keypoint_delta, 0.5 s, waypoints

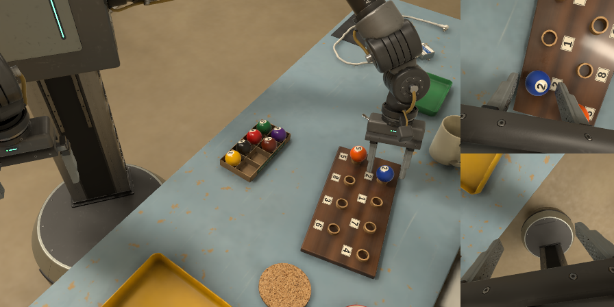R -322 560 435, 0 100 0, -96 0 -28, 110. L 350 724 601, 1 95 -31, -91 13 38, 58. Camera 1554, 0 75 67, 100 0 0

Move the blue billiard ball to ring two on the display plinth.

R499500500501499501501499501 L495420550500500499500500500
